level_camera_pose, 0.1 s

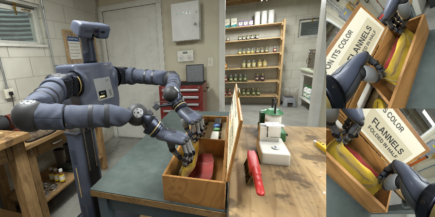R 46 344 623, 20 98 -7, 98 -20 -6, 0, tips 13 48 121, 18 56 125, 2 57 125, -13 51 122, -28 53 110. L 107 339 787, 20 98 -6, -54 16 83, 0, tips 17 -37 125, 21 -52 126, 8 -49 126, -13 -47 122, -28 -49 110. Base. Camera 432, -2 25 97, 100 7 0
R512586406520598493598480494000t500500500i500500500m500500500r500500500l500500500 L527585447520598494446516583000t500500500i500500500m500500500r500500500l500500500 B500500500

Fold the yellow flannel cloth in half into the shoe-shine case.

Rt507524487i502482492m502490495l500501500 L527585446t503462480i498523489m496511494l501499500
